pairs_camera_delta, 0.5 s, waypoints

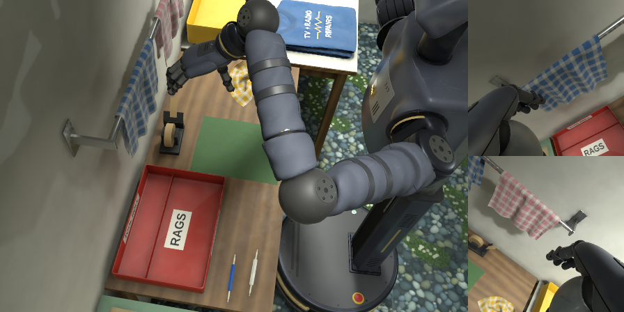R 120 -539 1187, -4 56 83, -99 -11 3, 96, tips 15 -12 123, 21 106 124, 4 106 125, -13 107 122, -28 104 102. L -67 -151 957, -3 54 84, 99 10 -3, 96, tips 15 12 123, 21 -106 124, 4 -106 125, -13 -107 122, -28 -104 102. Base. Camera 2099, 3 -54 -84

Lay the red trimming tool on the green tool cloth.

R: position x=-40 y=+94 z=-5 rotation rx=-30.0 ry=+0.0 rz=-0.4 | L: position x=+0 y=+0 z=+0
